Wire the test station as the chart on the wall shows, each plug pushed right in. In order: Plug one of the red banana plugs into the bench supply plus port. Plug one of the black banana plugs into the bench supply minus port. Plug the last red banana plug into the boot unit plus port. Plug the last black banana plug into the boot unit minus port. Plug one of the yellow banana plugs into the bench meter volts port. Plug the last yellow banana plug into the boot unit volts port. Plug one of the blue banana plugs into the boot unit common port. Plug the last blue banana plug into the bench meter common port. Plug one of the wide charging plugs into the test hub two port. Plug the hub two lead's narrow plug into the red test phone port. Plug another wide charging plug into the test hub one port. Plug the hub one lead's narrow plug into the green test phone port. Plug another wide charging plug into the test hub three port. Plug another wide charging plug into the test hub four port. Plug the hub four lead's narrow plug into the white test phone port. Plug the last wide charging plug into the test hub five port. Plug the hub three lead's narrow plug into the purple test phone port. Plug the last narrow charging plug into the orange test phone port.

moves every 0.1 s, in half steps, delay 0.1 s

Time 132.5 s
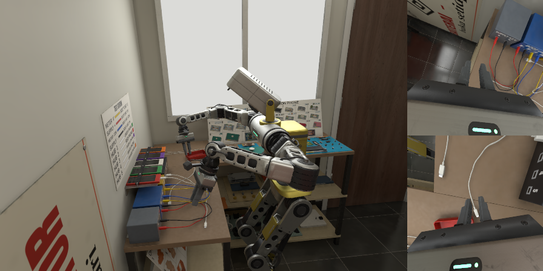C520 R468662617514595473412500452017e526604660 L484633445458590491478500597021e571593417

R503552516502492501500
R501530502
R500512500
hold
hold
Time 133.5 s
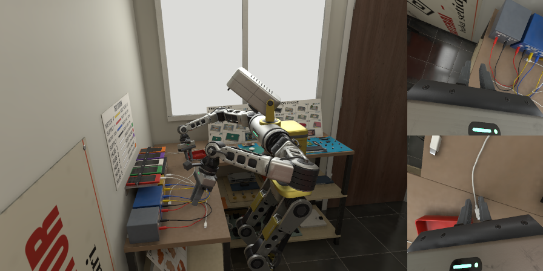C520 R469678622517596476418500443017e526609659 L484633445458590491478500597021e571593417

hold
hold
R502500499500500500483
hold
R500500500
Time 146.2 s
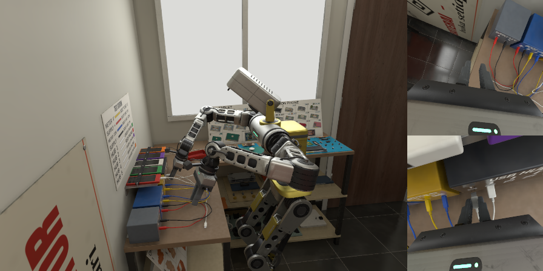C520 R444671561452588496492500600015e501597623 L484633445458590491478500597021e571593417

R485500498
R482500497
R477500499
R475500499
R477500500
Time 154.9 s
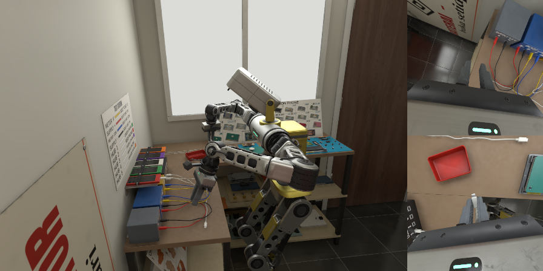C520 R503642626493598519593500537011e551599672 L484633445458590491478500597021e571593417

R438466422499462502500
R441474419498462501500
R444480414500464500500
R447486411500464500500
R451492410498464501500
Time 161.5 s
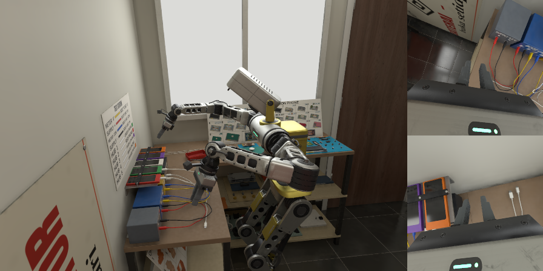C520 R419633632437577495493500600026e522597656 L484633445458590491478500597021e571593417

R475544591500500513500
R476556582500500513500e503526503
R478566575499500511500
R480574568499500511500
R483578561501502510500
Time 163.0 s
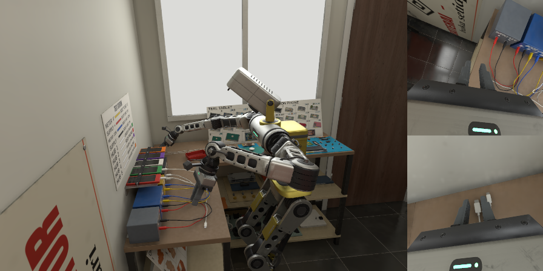C520 R409671667424565495493500600026e518620650 L484633445458590491478500597021e571593417

R504532499500498500500
R502538499
R500532500
R499520498
hold
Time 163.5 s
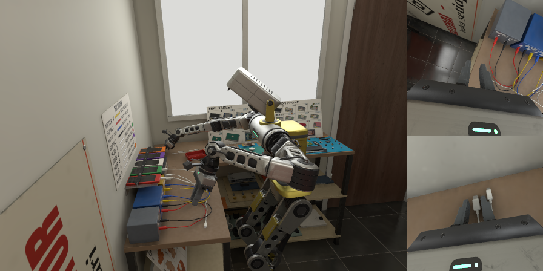C520 R409678667424565494492500600026e517624648 L484633445458590491478500597021e571593417

hold
R500498500500500500474
hold
hold
hold
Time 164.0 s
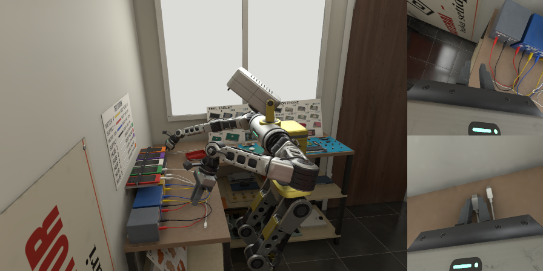C520 R409679667424565494492500600015e517625647 L484633445458590491478500597021e571593417

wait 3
R507476502
R516450499e534458551
R530426495
R540414486
R546408478
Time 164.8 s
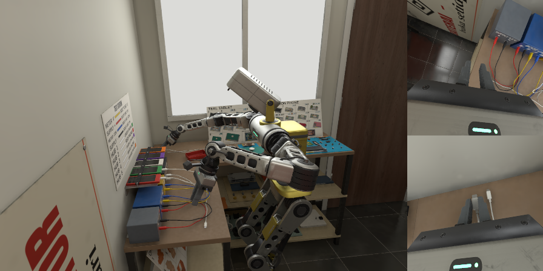C520 R414667666424565494492500600015e523617656 L484633445458590491478500597021e571593417

R549408469
R548408465
R548406465
R548406465
R549408463
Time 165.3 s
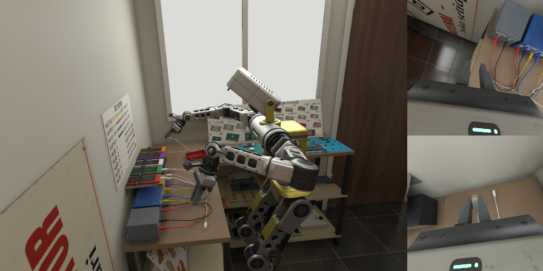C520 R427642658424565494492500600015e539605668 L484633445458590491478500597021e571593417

R548408459
R550410456
R551414452
R551418447
R550426437
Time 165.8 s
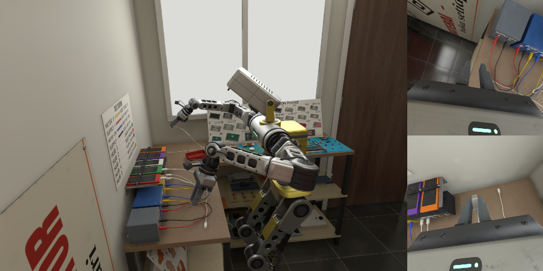C520 R440619646424565494492500600015e548602671 L484633445458590491478500597021e571593417

R552438428
R550460415e493486496
R545482405e486484494
R536512404e476490490
R528538404499500498500e469494488
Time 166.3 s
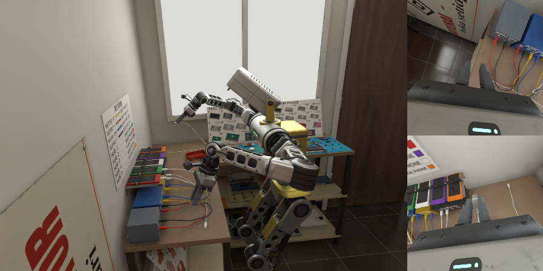C520 R454608625424565494493500600015e548599671 L484633445458590491478500597021e571593417

R520558411e464498485
R514568419e462502484
R506580427
R502588435
R498592442
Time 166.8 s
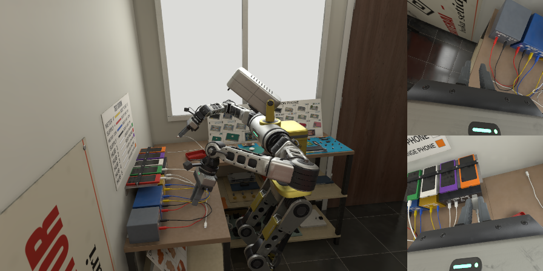C520 R457626603424565494493500600015e538599667 L484633445458590491478500597021e571593417

R495594447
R494598450e454524472
R493598454e453530466 Le498500501
R487596456e453536462
R483594457e458542462
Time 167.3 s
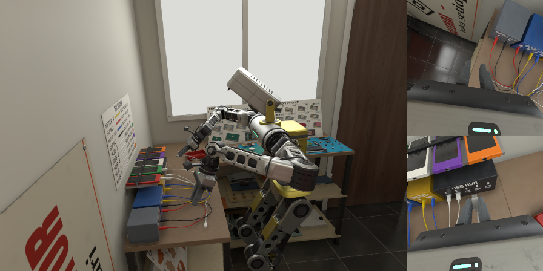C520 R456652589424565494493500600015e526606659 L484633445458590491478500597021e571593417

R470580463
R458566471
R451546483
R452526491
R470508498
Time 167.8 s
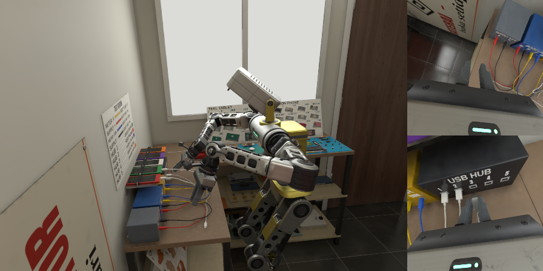C520 R446670581424565494493500600015e516615649 L484633445458590491478500597021e571594417

hold
R500498500
hold
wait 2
R494500500
R487500500
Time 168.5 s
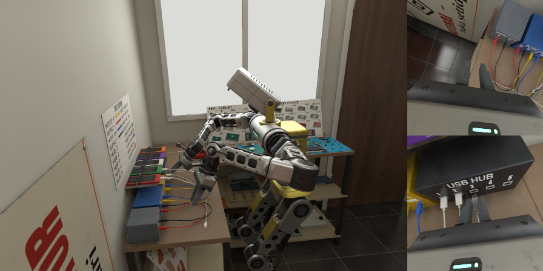C520 R443670581424565494492500600015e515616647 L484633445458590491478500597021e571594417

R485500498
R485500498
R484500501
R481500499
R477500499
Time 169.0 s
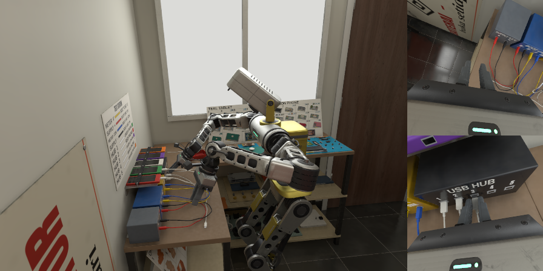C520 R440670581425565494493500600015e514616646 L484633445458590491478500597021e571594417

R473500500e490494488
R475500499
R483500499
R492500500
R498500501
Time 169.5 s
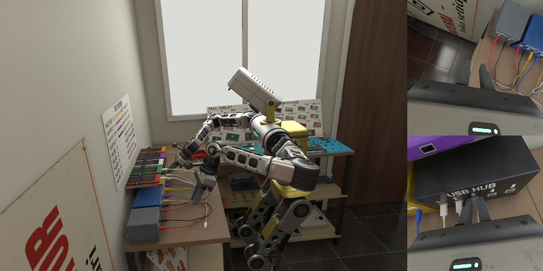C520 R438670581426567494493500600015e513615645 L484632445458590491478500597021e571593417

R500500500
hold
hold
R500500500500500500512
hold
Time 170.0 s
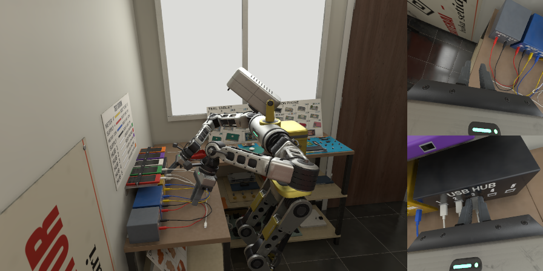C520 R439670581425565494492500600015e513615645 L484633445458590491478500597021e571593417

hold
hold
R506490500
R521472502
R537462506501508498500
R547468511500520494500
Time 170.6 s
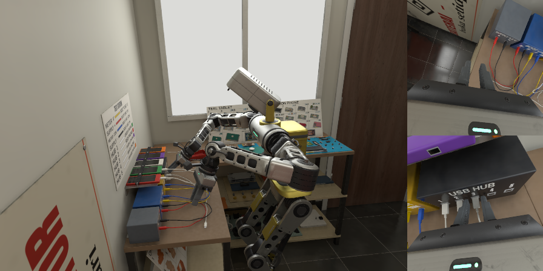C520 R440668581424565494492500600027e514614647 L484633445458590491478500597021e571593417

R550478515500528492500
R549488517501534489500e491492490
R547494518500538487500e484490482
R547498518499538488500
R547500518497538488500
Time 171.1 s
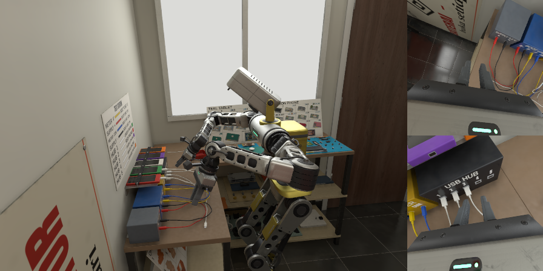C520 R453662585431571513518500598027e513612646 L484633445458590491478500597021e571593417

R547498518497538488500
R547498518497538488500
R547498518495536491500
R547498518495536491500
R547498518493538490500e496496495
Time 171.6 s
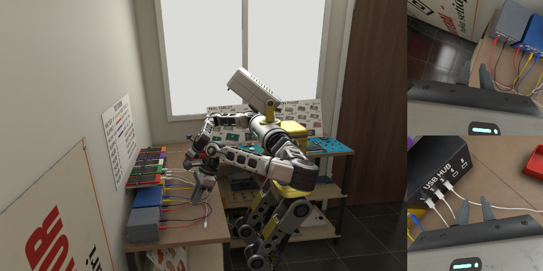C520 R466662590446578531550500586027e511613643 L484633445458590491478500597021e571593417

R547500518493538490500e495478497
R547500518493536492500e498472501
R549498517493536492500e499466504
R549498519491538492500e502464508
R549500519491538492500e507466510 Le500504500
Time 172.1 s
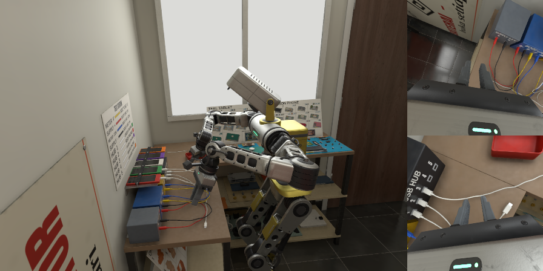C520 R479661594465584541576500565027e510608642 L484633445458590491478500597021e571593417

R549498517490536495500e510460512
R549500517490536495500e513472515
R549498517490538495500e516494520
R548508515488536495500e517506524
R546528516489534497500
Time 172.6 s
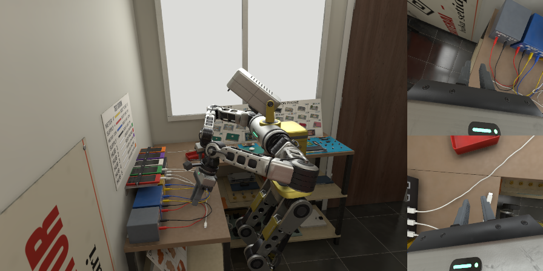C520 R492661599484589542594500535027e513601646 L484633445458590491478500597021e570594417

R535546513493526498500
R519554507497514497500
R504540501
R502520499
R500506500
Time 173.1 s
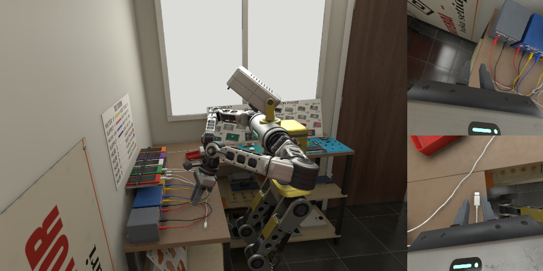C520 R499671602494592539599499516027e516606650 L484633445458590491478500597021e571593417

hold
hold
hold
R500516500500504500500
R502532499501506502500
R501538498
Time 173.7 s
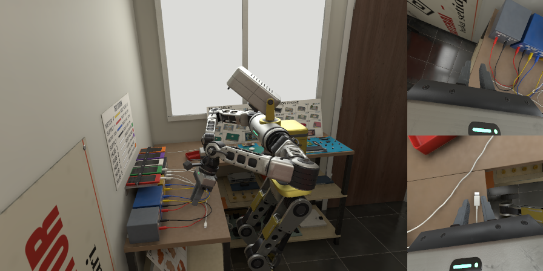C520 R499673602494592539599500515027e516607650 L484633445458590491478500597021e571592417

R499532498498502501500
R500520500
hold
hold
R500500500500500500473
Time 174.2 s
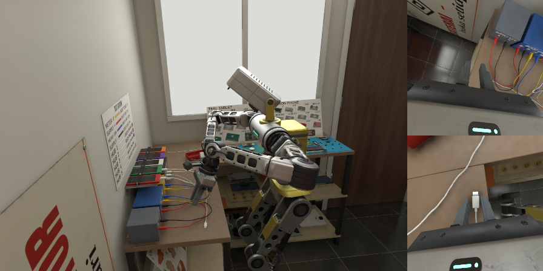C520 R499680601495592538599500513027e515611649 L484633445458590491478500597021e571592417

hold
hold
R500500500
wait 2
R500476500
R502448506500498500500
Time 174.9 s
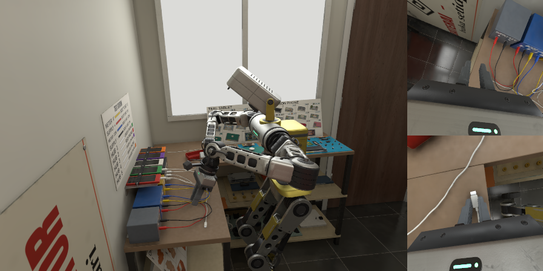C520 R499680601495592538599500513015e515611649 L484633445458590491478500597021e571593417

R512430526500494500500
R520424548502488499500
R520428569502484499500
R514436583500482500500
R503438587500484500500
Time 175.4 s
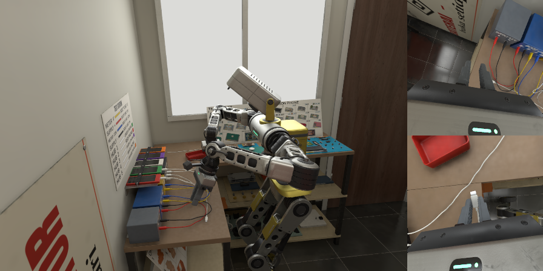C520 R503662611491592538598500521015e526603659 L484633445458590491478500597021e571593417

R488436587502486499500
R474434583502488499500
R463434580500490500500
R455434576500492500500
R450434573502494499500
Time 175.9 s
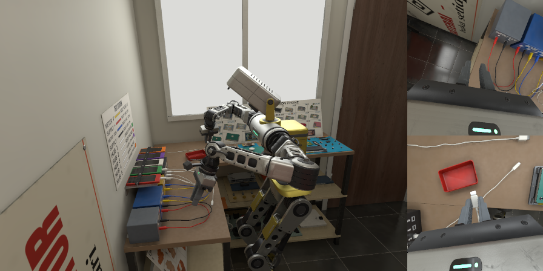C520 R498645633487592536594501533015e548601671 L484633445458590491478500597021e571593417

R446434570502494499500
R443436569
R438438566501496502500e483482492
R436438565502496501500e476476490
R435436563502496501500
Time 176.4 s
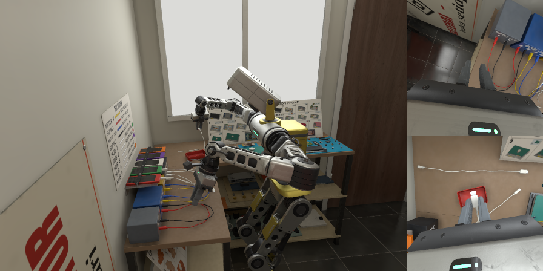C520 R484628652486592535593500538015e549598672 L484633445458590491478500597021e571593417

R433436561
R432436560501498502500
R431436556502496501500
R427432542502494501500
R427434521502490501500
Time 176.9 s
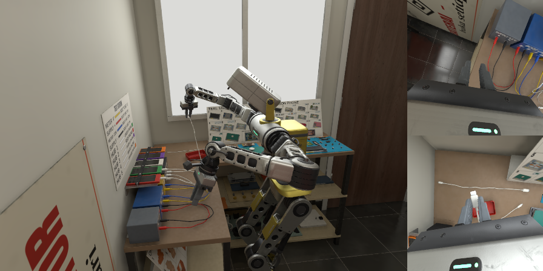C520 R466611669485592535592500540015e538591666 L484633445458590491478500597021e571592417

R454460470502488501500
R485490421502488501500e485488486
R512516399502488501500e501504502
R526528397500490500500e506508507
R533536401498492499500e510500507
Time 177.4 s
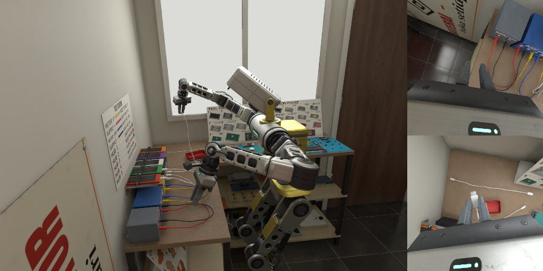C520 R458603658480592535587500549015e530585659 L484633445458590491478500597021e571593417

R538538401498494499500e505496503
R538540401498494499500e502492499
R538542401498492499500e494494493
R535544400499490498500e486498489
R533548401499488498500e479500485
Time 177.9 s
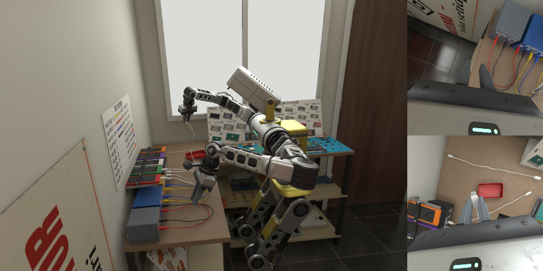C520 R467613632478592533583500555015e531585660 L484633445458590491478500597021e571592417

R528552404500484500500
R523556408498480501500
R515562410498474499500
R506568415499470498500
R496570428500466500500
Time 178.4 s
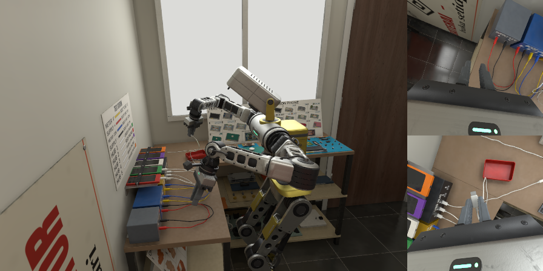C520 R474627607473592529573500568015e523586654 L484633445458590491478500597021e571592417

R488570445498464501500
R479566464498462501500e487524491
R470562477498460501500e493530498
R465556487500462500500
R463554494500462500500
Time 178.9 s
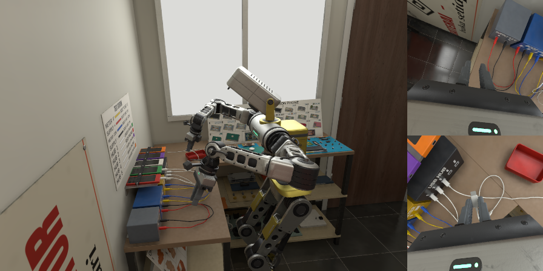C520 R470645594465592518546500589015e517592650 L484633445458590491478500597021e571593417

R462554499500462500500
R462556499498462501500
R460556499498462501500
R456554498500462500500
R443552498500468500500
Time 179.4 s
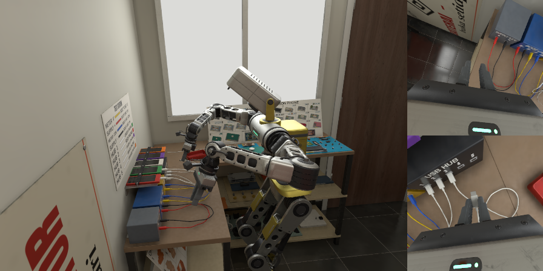C520 R460660592462592505512500599015e517600651 L484633445458590491478500597021e571593417

R434548496501474502500
R438534495499484502500e478508475
R448520494e477502471
R468506497e487502483
R489502499500500500500e496502495
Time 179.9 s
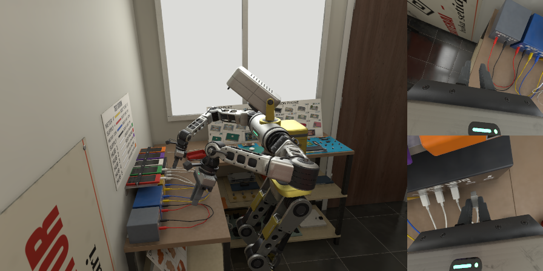C520 R444671591461592497493500600015e513604646 L484633445458590491478500597021e571593417

Re500500500
hold
hold
hold
hold
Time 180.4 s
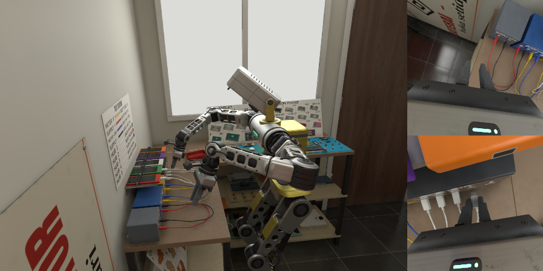C520 R443671591461592497493500600015e512605645 L484633445458590491478500597021e571593417

hold
hold
hold
hold
hold
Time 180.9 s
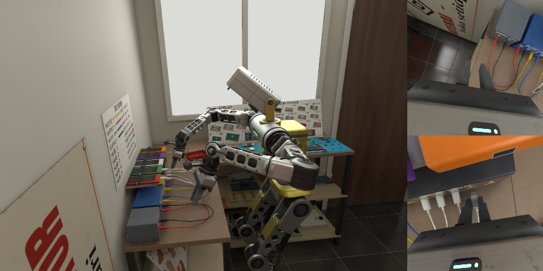C520 R443671591461592497493500600015e512605645 L484633445458590491478500597021e571593417

hold
R496502499
R489502497
R486502496
R487500498
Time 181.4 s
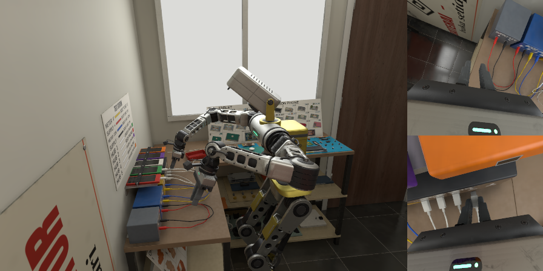C520 R442671591461592497493500600015e511605644 L484633445458590491478500597021e571593417

R485500500
R479500500
R477500499
R472502498501500502500
R477502499
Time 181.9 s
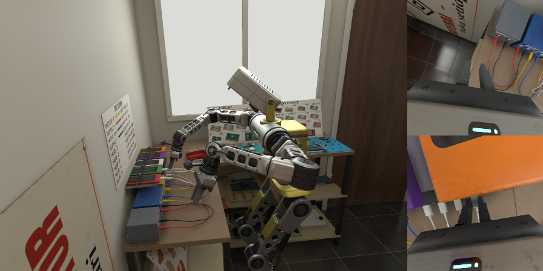C520 R439671591462593497493500600015e510605642 L484633445458590491478500597021e571593417

hold
R489502499
R498502501
R500502500
hold
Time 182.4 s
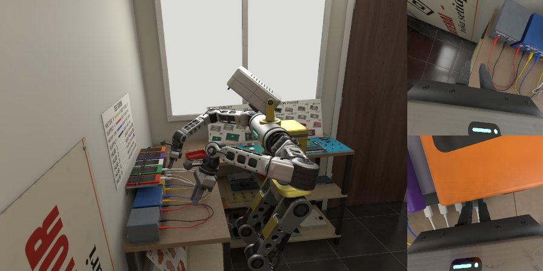C520 R439671591462592497493500600015e510605642 L484633445458590491478500597021e571593417

hold
R498500499500500500512
hold
hold
hold
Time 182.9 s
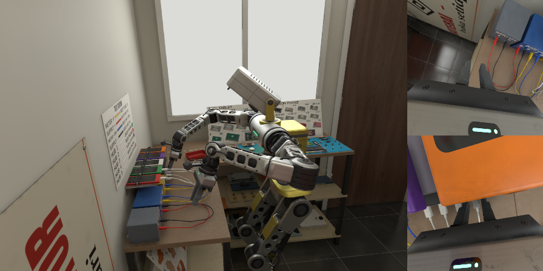C520 R438671591461592498493500600027e510605642 L484633445458590491478500597021e571593417

R504498501
R515484502
R528466502500498500496
R540462503499488502500
R551470502499478504500
R552480501498470507500
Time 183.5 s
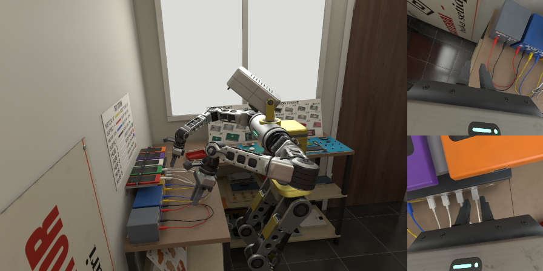C520 R444666591461592496489500599023e513603647 L484633445458590491478500597021e571593417

R550490500498466509496
R548494501496466509500e543498541
R548496501496466507500e545496539
R548496501496464507500
R548498501496464507500
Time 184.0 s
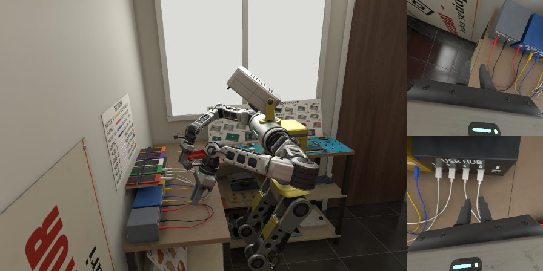C520 R457662591457588481460500592019e524602658 L484633445458590491478500597021e571592417

R548496501494464508500
R548496501494464508500
R549498502493466506500
R549498502493466506500
R551498502493464506500
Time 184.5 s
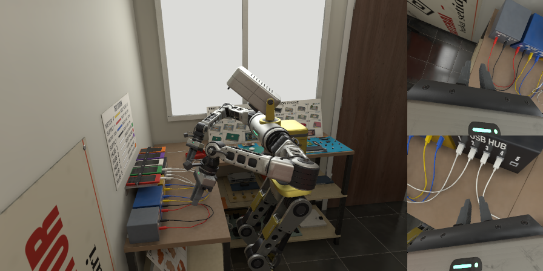C520 R471661592460584463432500574019e538604667 L484633445458590491478500597021e571592417

R551498502493464504500
R549498502491464505500
R548498501491464505500
R549496502491464505500
R549500502491464505500
